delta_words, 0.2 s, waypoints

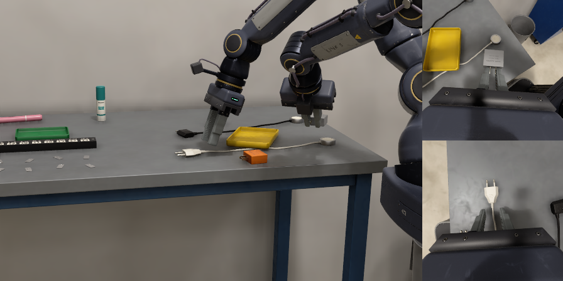R 5 414 1540, -31 94 -12, -36 0 93, 32. L 237 363 1514, 24 77 59, 93 -1 -36, 13. Camera 1304, 0 26 96, 100 -2 0

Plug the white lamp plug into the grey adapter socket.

R left 5 down 17 near 2 tipaway 0 L right 0 tipaway 0 close 13
